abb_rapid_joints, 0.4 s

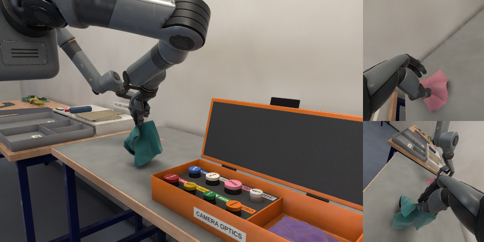R joints 58 62 -86 126 55 -31 13, 442 -12 167, 2 6 -100, 29 95 6, 0, tips 16 35 124, 24 49 125, 6 49 124, -14 43 56. L joints 85 64 -131 94 -9 -22 133, 628 245 127, 15 -2 -99, -98 11 -15, 42, tips 17 -18 123, 26 -76 124, 6 -76 125, -13 -40 67. Torso joints 821. Camera -159 -885 397, 67 71 -21, 73 -68 0
T_ROB_R: MoveAbsJ [58.4,62.1,-85.9,125.9,55.0,-31.2,13.3], vmax, fine, tool0;
T_ROB_R: g_MoveTo 0.0;
T_ROB_R: Set_thumb [15.8,34.5,124.2];
T_ROB_R: Set_index [23.6,49.1,124.5];
T_ROB_R: Set_middle [5.6,49.4,123.9];
T_ROB_R: Set_ring [-13.5,42.6,56.1];
T_ROB_L: MoveAbsJ [84.6,64.2,-130.8,94.0,-8.9,-22.4,133.2], vmax, fine, tool0;
T_ROB_L: g_MoveTo 41.9;
T_ROB_L: Set_thumb [16.6,-17.8,123.4];
T_ROB_L: Set_index [26.2,-76.2,124.3];
T_ROB_L: Set_middle [5.6,-76.3,124.6];
T_ROB_L: Set_ring [-13.1,-40.3,67.0];
Set_torso [821.4];

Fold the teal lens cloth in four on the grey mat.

T_ROB_R: MoveAbsJ [55.0,77.2,-81.6,137.4,49.1,-30.4,24.1], vmax, fine, tool0;
T_ROB_R: Set_thumb [18.8,55.0,117.0];
T_ROB_R: Set_index [22.7,40.2,121.1];
T_ROB_R: Set_middle [5.6,42.5,120.3];
T_ROB_R: Set_ring [-13.3,41.9,56.7];
T_ROB_L: MoveAbsJ [85.0,64.3,-131.0,94.4,-8.6,-22.5,133.0], vmax, fine, tool0;
T_ROB_L: g_MoveTo 42.1;
T_ROB_L: Set_thumb [16.7,-17.7,123.3];
T_ROB_L: Set_index [26.2,-76.2,124.2];
T_ROB_L: Set_middle [5.6,-76.2,125.1];
T_ROB_L: Set_ring [-13.3,-40.7,66.9];
Set_torso [819.9];
